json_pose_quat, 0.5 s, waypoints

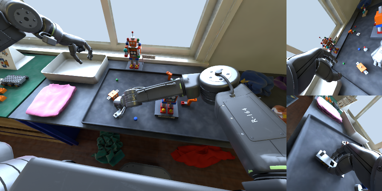R 419 179 21, 0 0 -100, 51 86 0, 21, tips 13 22 105, 20 55 106, 5 56 106, -9 34 55, -18 33 50. L 499 321 281, 0 0 -100, -87 50 0, 30, tips 13 -18 104, 20 -60 105, 5 -61 105, -9 -34 55, -18 -33 49. Base. Camera 128 13 552, 61 8 -79, 14 -99 0
{"right": {"position": [0.419, 0.179, 0.021], "rotation": [0.000, -0.263, -0.965, 0.001], "gripper": 0.021, "thumb": [0.013, 0.022, 0.105], "index": [0.020, 0.055, 0.106], "middle": [0.005, 0.056, 0.106], "ring": [-0.009, 0.034, 0.055], "little": [-0.018, 0.033, 0.050]}, "left": {"position": [0.499, 0.321, 0.281], "rotation": [0.001, 0.499, -0.866, 0.002], "gripper": 0.030, "thumb": [0.013, -0.018, 0.104], "index": [0.020, -0.060, 0.105], "middle": [0.005, -0.061, 0.105], "ring": [-0.009, -0.034, 0.055], "little": [-0.018, -0.033, 0.049]}, "base": [0.000, 0.000, 0.000]}

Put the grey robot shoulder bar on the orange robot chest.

{"right": {"position": [0.419, 0.178, 0.037], "gripper": 0.005, "thumb": [0.015, 0.040, 0.099], "index": [0.019, 0.045, 0.103], "middle": [0.004, 0.048, 0.102], "ring": [-0.009, 0.034, 0.051], "little": [-0.017, 0.033, 0.047]}, "left": {"middle": [0.005, -0.060, 0.106]}}
